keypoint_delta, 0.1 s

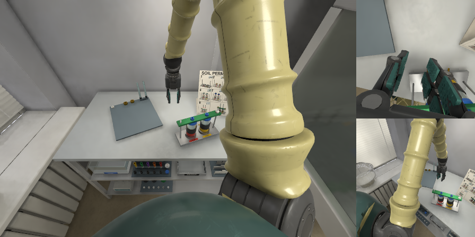R -27 509 668, 0 100 0, 100 0 2, 38. Head -39 45. Camera 706, 0 71 70, 100 0 0

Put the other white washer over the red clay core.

R450511516497500498497501503 E501500
